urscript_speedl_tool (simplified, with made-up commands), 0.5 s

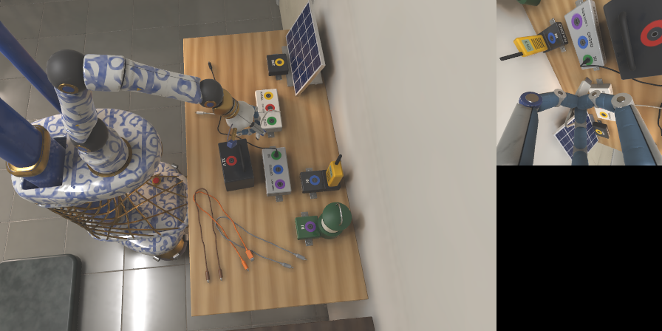R 9 1023 540, 51 86 3, -63 35 70, 0, tips 0 -10 132, 4 2 131, -8 7 133. Base. Camera 2034, -2 93 38, 100 2 0

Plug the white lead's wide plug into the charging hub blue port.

speedl(in_tool([0.077, -0.101, 0.181, 0.13, -0.29, 0.35]), a=5)
rq_move(255)
set_thumb([0.000, 0.000, 0.000])
set_index([-0.002, -0.001, -0.002])
set_middle([0.002, -0.001, -0.001])
set_base([0.000, 0.000, 0.000])
